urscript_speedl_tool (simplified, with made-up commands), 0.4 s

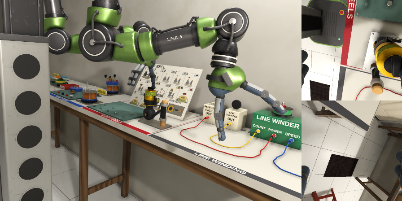R 250 153 541, 52 82 -24, 81 -56 -14, 126, tips 0 -75 146, 12 74 147, -12 74 147. L -26 154 1050, -12 98 -14, 64 19 75, 126, tips 0 82 142, 12 -74 147, -12 -74 147. Base. Camera 338, 1 21 98, 100 -7 0

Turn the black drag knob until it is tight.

right: speedl(in_tool([0.000, 0.000, 0.000, 0.00, 0.00, 0.00]), a=5)
right: rq_move(0)
right: set_thumb([0.000, 0.000, 0.000])
right: set_index([0.000, 0.000, 0.000])
right: set_middle([0.000, 0.000, 0.000])
left: speedl(in_tool([0.000, 0.000, 0.000, 0.00, 0.00, 0.00]), a=5)
left: rq_move(7)
left: set_thumb([0.000, -0.014, 0.003])
left: set_index([0.000, 0.000, 0.000])
left: set_middle([0.000, 0.000, 0.000])
set_base([0.000, 0.000, 0.000])
